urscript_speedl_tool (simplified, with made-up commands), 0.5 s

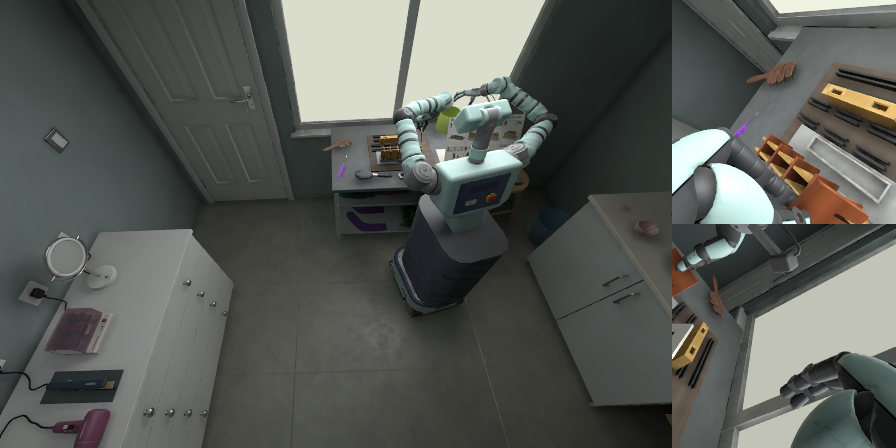R 670 931 1447, -21 92 33, -92 -30 26, 72, tips 13 -3 105, 17 81 105, 4 82 105. L 443 1014 1327, 13 99 -2, 98 -13 -16, 0, tips 13 -31 104, 14 -44 106, 5 -38 53. Base. Camera 1996, -3 82 57, 100 4 0

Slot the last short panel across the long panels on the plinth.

right: speedl(in_tool([0.000, -0.001, 0.000, 0.00, 0.00, 0.00]), a=5)
right: rq_move(26)
right: set_thumb([0.000, 0.000, 0.000])
right: set_index([0.000, 0.000, 0.000])
right: set_middle([0.000, 0.000, 0.000])
left: speedl(in_tool([-0.016, 0.012, 0.033, 0.35, 0.05, -0.39]), a=5)
left: rq_move(254)
left: set_thumb([0.000, 0.000, 0.000])
left: set_index([0.000, 0.000, 0.000])
left: set_middle([0.000, 0.000, 0.000])
set_base([0.000, 0.000, 0.000])
